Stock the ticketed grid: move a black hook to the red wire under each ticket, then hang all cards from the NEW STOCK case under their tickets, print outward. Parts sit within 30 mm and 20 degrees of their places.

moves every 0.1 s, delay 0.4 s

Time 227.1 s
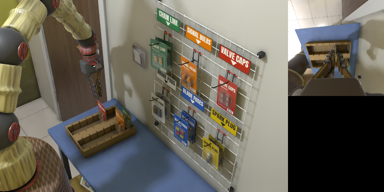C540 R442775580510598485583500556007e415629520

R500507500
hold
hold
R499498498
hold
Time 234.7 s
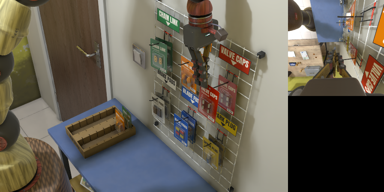C540 R540671469510598486580500561000e433584447

R502500501
R502501501
R503502501
R503501502
R503500502
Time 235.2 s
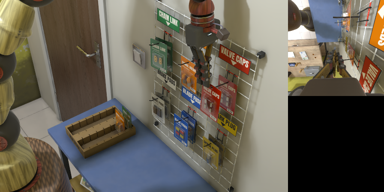C540 R542671471511598486580500560000e435585448

R503500502
R502500502
R502499502
R503499502
R503499502502500498500
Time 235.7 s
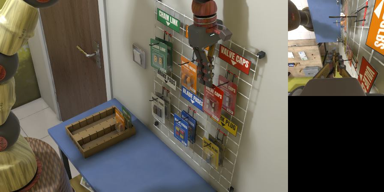C540 R544673472511598486580500560000e437586449

R503500502503500497500
R503499501503500496500
R503499501503500496500
R504499502503500496500
R504499502503500496500
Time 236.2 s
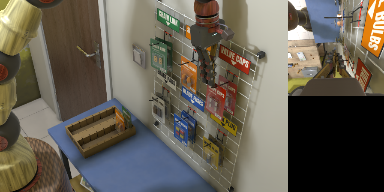C540 R546673474513598487580497560000e438587450

R502499501502500497500
hold
hold
hold
hold
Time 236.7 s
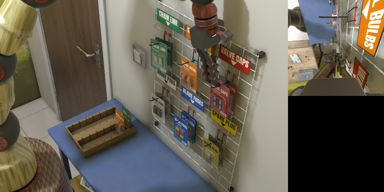C540 R549674476519598492580489559000e436586449

R498498499
R498498498
R498498498
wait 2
R499498499500500500510
hold
R499497499
